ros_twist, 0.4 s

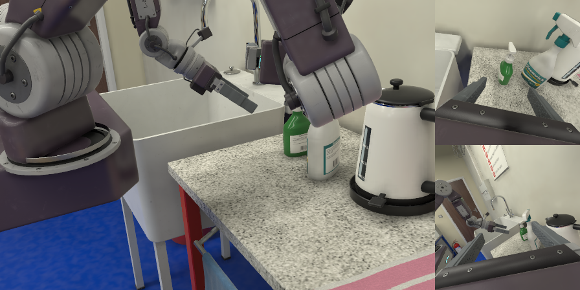R 395 -210 350, 43 89 -11, 88 -45 -14, 110. L 521 205 157, 73 -25 -64, -29 -96 4, 96. Camera 31 -773 488, 36 86 -37, 91 -41 -8

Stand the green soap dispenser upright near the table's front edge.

right_twist: {linear: {x: 0.001, y: -0.001, z: 0.000}, angular: {x: 0.00, y: 0.00, z: 0.00}}
right_gripper: {position: 0.110}
left_twist: {linear: {x: 0.107, y: -0.048, z: -0.079}, angular: {x: 0.06, y: 0.20, z: 0.18}}
left_gripper: {position: 0.096}
